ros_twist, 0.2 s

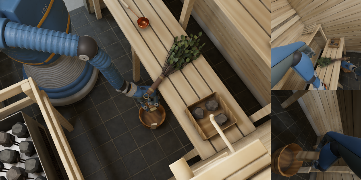R 796 -166 319, 41 -39 -82, 77 63 8, 23, tips 27 44 198, 27 113 199, 11 72 101, -18 68 90. L 591 109 1086, 0 0 -100, -100 0 0, 154, tips 26 17 196, 37 -167 198, 7 -168 200, -22 -169 194. Camera 840 -692 1903, -11 36 -93, 96 29 0

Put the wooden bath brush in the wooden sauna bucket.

right_twist: {linear: {x: 0.003, y: 0.001, z: -0.115}, angular: {x: 0.00, y: 0.00, z: 0.00}}
right_gripper: {position: 0.007}
right_thumb: {thumb_x: 0.000, thumb_y: 0.000, thumb_z: 0.000}
right_index: {index_x: 0.000, index_y: 0.000, index_z: 0.000}
right_middle: {middle_x: 0.000, middle_y: 0.000, middle_z: 0.000}
right_ring: {ring_x: 0.000, ring_y: 0.000, ring_z: 0.000}
left_twist: {linear: {x: 0.000, y: 0.000, z: 0.000}, angular: {x: 0.00, y: 0.00, z: 0.00}}
left_gripper: {position: 0.154}
left_thumb: {thumb_x: 0.000, thumb_y: 0.000, thumb_z: 0.000}
left_index: {index_x: 0.000, index_y: 0.000, index_z: 0.000}
left_middle: {middle_x: 0.000, middle_y: 0.000, middle_z: 0.000}
left_ring: {ring_x: 0.000, ring_y: 0.000, ring_z: 0.000}
